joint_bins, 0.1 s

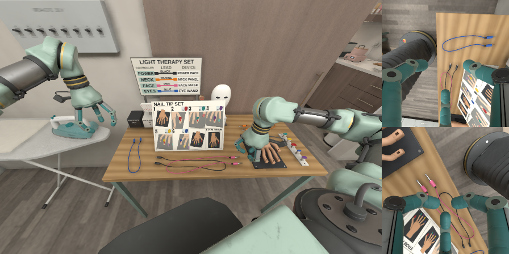R joints 67 86 -69 133 123 -109 -18, 309 -396 1023, 0 0 -100, -17 98 0, 21, tips 0 -19 133, 16 10 133, -16 9 133. L joints 102 18 -90 58 -123 129 6, 591 139 1160, -12 -2 -99, 98 18 -12, 66, tips 0 41 147, 35 -20 147, -35 -20 147. Torso joints 448. Base. Head -23 42. Camera 100 -32 1490, 68 -30 -67, -40 -92 0

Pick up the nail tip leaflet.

128 128 128 128 128 128 128 39 128 128 128 128 128 128 128 128 128 128 128 128 128 128 128 128 119 128 128 128 128 128 128 128 128 128 128 134 125 121 128 128
